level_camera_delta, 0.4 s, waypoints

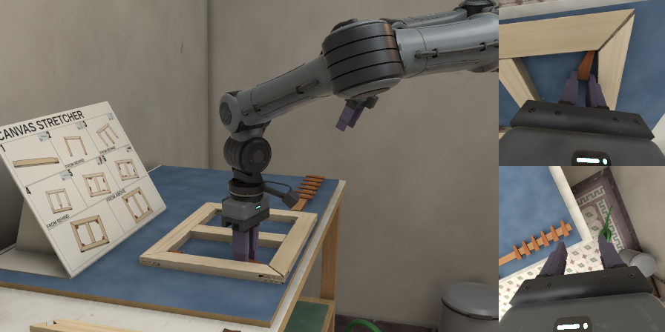R 288 279 1647, -36 90 22, 52 0 85, 60. L -3 434 1013, -1 100 2, -53 1 -85, 19. Base. Camera 460, 0 24 97, 100 -1 0

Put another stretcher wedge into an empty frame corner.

R500500500500498500500 L504501499498500501495 B500500500
